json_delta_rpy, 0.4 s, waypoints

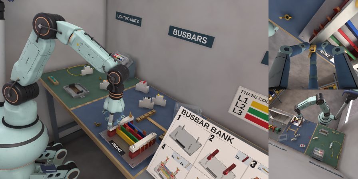R 226 -401 87, -7 3 -100, 19 -98 -4, 18, tips 0 -18 147, 13 7 145, -16 9 146. Base. Camera -172 -923 654, 61 61 -50, 74 -66 9

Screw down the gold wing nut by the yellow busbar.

{"arm": {"position": {"x": -0.3, "y": -0.2, "z": 6.3}, "rotation": {"roll": 0.0, "pitch": 0.0, "yaw": 0.2}, "grip": 0.21, "thumb": {"thumb_x": 0.0, "thumb_y": -3.7, "thumb_z": 0.1}, "index": {"index_x": 7.3, "index_y": 4.2, "index_z": 0.9}, "middle": {"middle_x": -4.3, "middle_y": 1.9, "middle_z": 0.2}}, "base": {"forward": 0.3, "left": -0.1, "turn_left": 0.0}}
